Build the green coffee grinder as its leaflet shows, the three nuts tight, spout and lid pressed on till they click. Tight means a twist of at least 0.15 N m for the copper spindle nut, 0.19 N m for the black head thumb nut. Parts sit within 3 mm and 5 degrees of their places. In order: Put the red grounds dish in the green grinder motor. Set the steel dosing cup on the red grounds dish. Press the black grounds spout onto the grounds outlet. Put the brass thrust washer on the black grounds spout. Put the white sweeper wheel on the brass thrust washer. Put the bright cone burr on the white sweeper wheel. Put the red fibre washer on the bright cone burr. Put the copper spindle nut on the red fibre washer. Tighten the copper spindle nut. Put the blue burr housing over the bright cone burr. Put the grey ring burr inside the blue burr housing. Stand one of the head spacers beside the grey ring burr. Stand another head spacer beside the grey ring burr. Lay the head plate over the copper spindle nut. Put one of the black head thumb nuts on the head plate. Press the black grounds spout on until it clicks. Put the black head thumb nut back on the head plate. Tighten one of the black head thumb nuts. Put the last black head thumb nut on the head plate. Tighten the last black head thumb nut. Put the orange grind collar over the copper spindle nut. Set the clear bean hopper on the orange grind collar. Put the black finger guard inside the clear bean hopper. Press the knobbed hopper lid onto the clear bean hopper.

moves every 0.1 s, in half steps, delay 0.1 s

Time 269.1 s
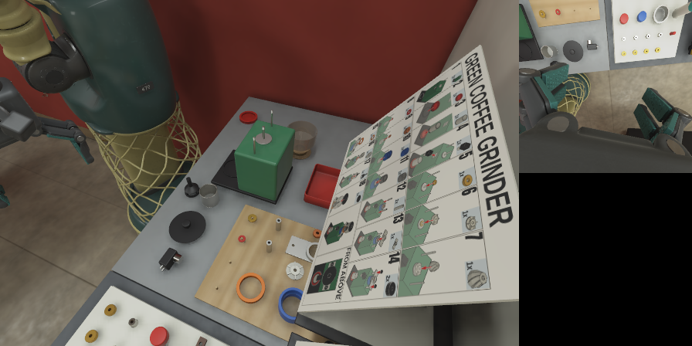C548 R411582323500600500429500430112e350473413

hold
B500500505
B500500517
R502500501 B500500532
R506500502 B500500546
B500500558
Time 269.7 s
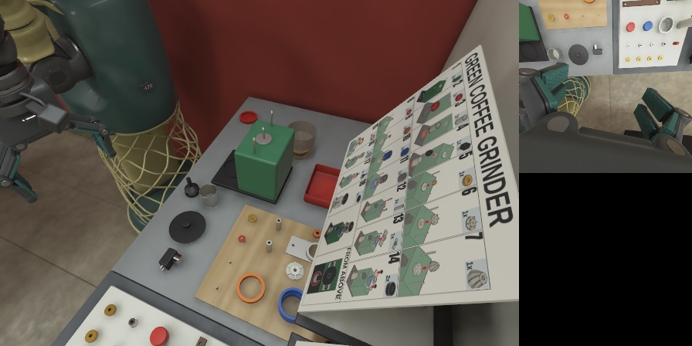C548 R426582328500600500435500424112e358473413

R503500503 B500500566
R503500503 B500500569
B500500567
B500500561
B500500552
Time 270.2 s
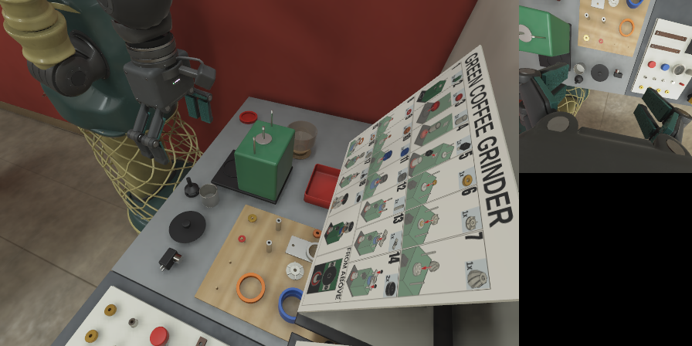C548 R467582350499600500456500410112e379473415

R497498500 B500500539
B500500523
R497498497
R495500496
hold
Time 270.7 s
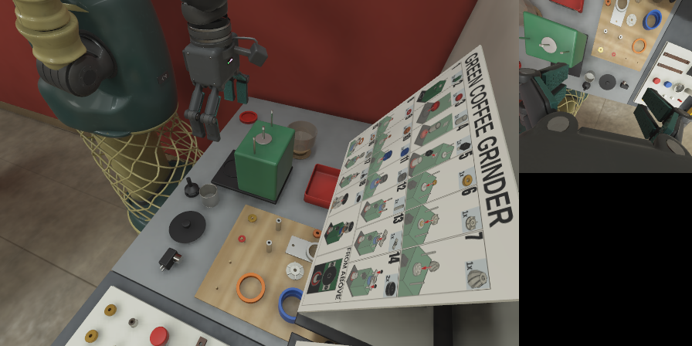C548 R478582358499600500463500407112e386473416

hold
hold
R509502517498504499500
R520504536498508496500
R534508563497512495500
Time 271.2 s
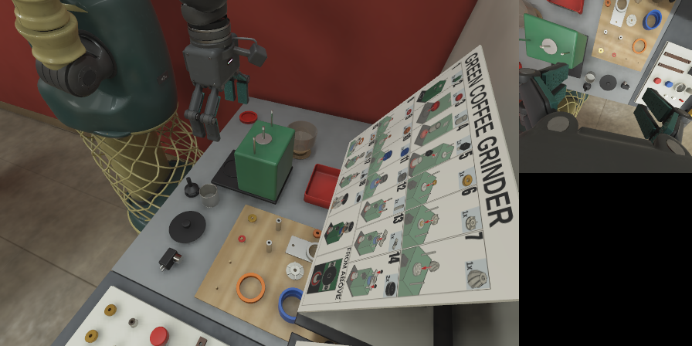C548 R479583361501600500460500408112e387473419

R540508575495514493500
R527506550e500498513
Re475500457
Re466502434
R498500496e465504431
